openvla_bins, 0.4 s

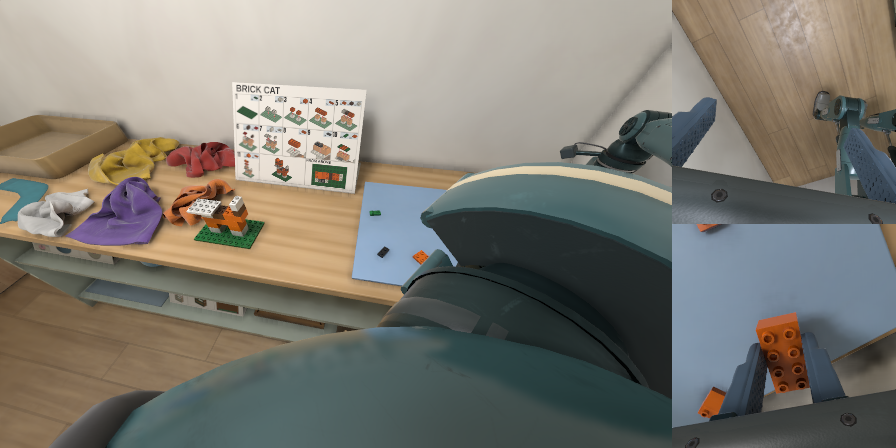R 612 -38 584, 1 70 72, 50 -62 60, 31. L -550 299 44, 0 69 72, 72 -50 48, 110. Base. Head -44 46. Camera 464, 0 -69 -72

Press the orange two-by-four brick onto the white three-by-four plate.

78 116 116 128 125 124 1 128 128 128 128 128 128 255 128 128 128 128 128
